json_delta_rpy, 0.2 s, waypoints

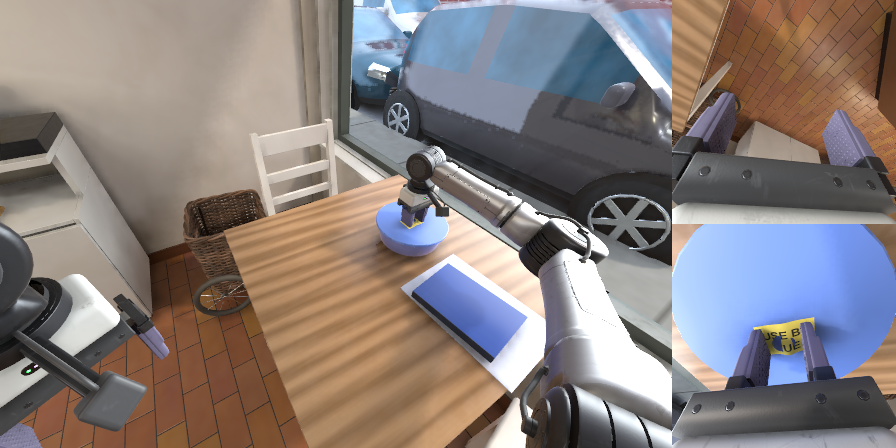R 371 -703 836, 0 0 -100, 43 90 0, 35. L 448 -25 1044, 0 0 -100, 0 100 0, 94. Camera 208 -71 1321, 44 -64 -64, -83 -57 0

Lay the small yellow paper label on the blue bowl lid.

{"right": {"position": {"x": -0.6, "y": 1.9, "z": -4.9}, "rotation": {"roll": -0.1, "pitch": 0.1, "yaw": 0.0}, "grip": 0.38}, "left": {"position": {"x": -0.2, "y": 1.3, "z": 0.0}, "rotation": {"roll": 0.0, "pitch": 0.0, "yaw": 0.1}}}
